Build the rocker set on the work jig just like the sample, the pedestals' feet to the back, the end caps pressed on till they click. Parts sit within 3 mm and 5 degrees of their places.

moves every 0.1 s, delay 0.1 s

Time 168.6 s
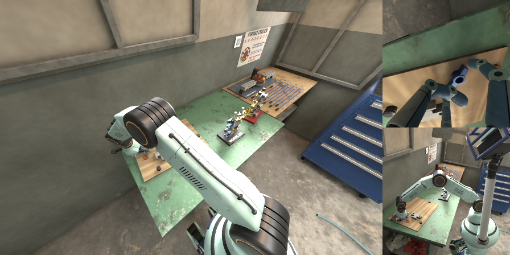C547 R418672361504598521516479596076t500528602i547527647m453527646e476558313 E463547

Ri488493500
Ri489494499m510494500
Ri487495499m511495500
hold
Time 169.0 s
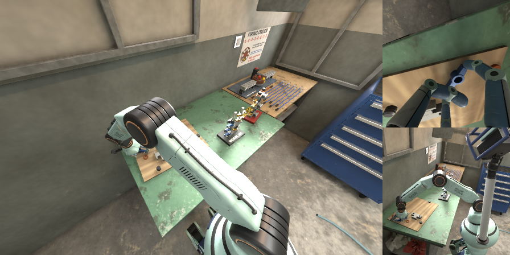C547 R418672362504598521516479596066t500528602i542522647m458522647e476558313 E463547

Rm511497499
Ri488497499
Rm512498499
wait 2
R500487500
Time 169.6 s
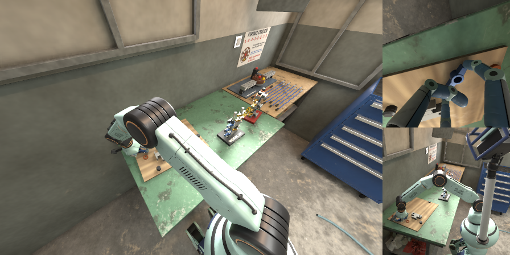C547 R418672362504598521516479596065t500528602i541521647m458522647e476558313 E463547

R503474501499501500500
R518467505500506500500
R535468509500513500500
R548472513500517500500
